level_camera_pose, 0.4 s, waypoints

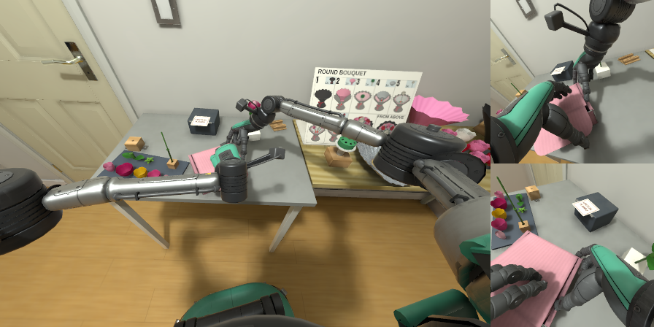R -25 428 444, -24 87 -43, -57 23 79, 68, tips 18 -11 123, 15 102 124, 7 43 74, -10 40 66, -21 39 60. L -13 389 338, 16 92 35, 43 26 -86, 96, tips 15 13 123, 21 -105 124, 4 -107 125, -12 -107 122, -28 -103 103. Base. Camera 488, 3 75 67, 100 -3 0
R494607361476587457443523579068t500500500i500500500m500500500r500500500l500500500 L497597335516592535543526414096t500500500i500500500m500500500r500500500l500500500 B500500500

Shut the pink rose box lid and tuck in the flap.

R494609361475587458442522579053t494508501i500486503 L497597335516592535543525414096t500499500l500499500
